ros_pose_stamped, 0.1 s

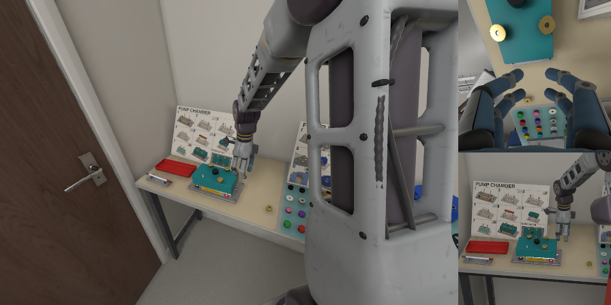R 749 -47 130, 0 -1 -100, 69 -73 0, 32, tips 18 -24 146, 18 24 147, -18 24 146, -18 -23 146. Base. Head -18 33. Camera 297 162 541, 80 -26 -54, -31 -95 0
pose: {position: {x: 0.7485, y: -0.0469, z: 0.1305}, orientation: {x: 0.929, y: 0.370, z: -0.003, w: 0.002}}
gripper: {position: 0.0322}
thumb: {thumb_x: 0.0184, thumb_y: -0.0239, thumb_z: 0.1463}
index: {index_x: 0.0184, index_y: 0.0243, index_z: 0.1467}
middle: {middle_x: -0.0184, middle_y: 0.0238, middle_z: 0.1464}
ring: {ring_x: -0.0184, ring_y: -0.0234, ring_z: 0.1462}
base: {forward: 0.0000, left: 0.0000, turn_left: 0.000}
head: {pan: -0.319, tilt: 0.574}

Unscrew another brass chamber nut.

pose: {position: {x: 0.7767, y: -0.0243, z: 0.1304}, orientation: {x: 0.989, y: 0.150, z: 0.003, w: 0.000}}
gripper: {position: 0.0326}
thumb: {thumb_x: 0.0184, thumb_y: -0.0241, thumb_z: 0.1461}
index: {index_x: 0.0184, index_y: 0.0247, index_z: 0.1470}
middle: {middle_x: -0.0184, middle_y: 0.0236, middle_z: 0.1464}
ring: {ring_x: -0.0184, ring_y: -0.0229, ring_z: 0.1465}
head: {pan: -0.316, tilt: 0.574}
